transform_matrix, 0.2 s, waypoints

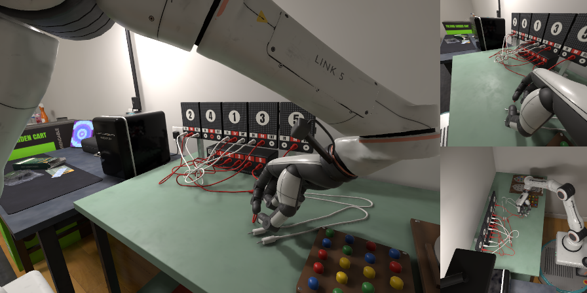R 490 -207 815, -34 39 -86, 74 67 0, 4, tips 24 48 154, 26 86 156, 9 61 103, -14 59 91, -30 56 82. Base. Camera 131 -386 1097, 77 58 -28, 59 -81 -6
matrix: -0.574 0.743 -0.344 0.490 0.634 0.669 0.387 -0.207 0.518 0.004 -0.855 0.815; gripper: 0.004; thumb: 0.024 0.048 0.154; index: 0.026 0.086 0.156; middle: 0.009 0.061 0.103; ring: -0.014 0.059 0.091; little: -0.030 0.056 0.082
base: 0.000 0.000 0.000

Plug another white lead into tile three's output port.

matrix: -0.590 0.725 -0.355 0.497 0.618 0.689 0.379 -0.220 0.519 0.004 -0.855 0.816; gripper: 0.003; thumb: 0.025 0.049 0.155; index: 0.026 0.085 0.157; middle: 0.009 0.061 0.106; ring: -0.014 0.058 0.093; little: -0.031 0.056 0.084
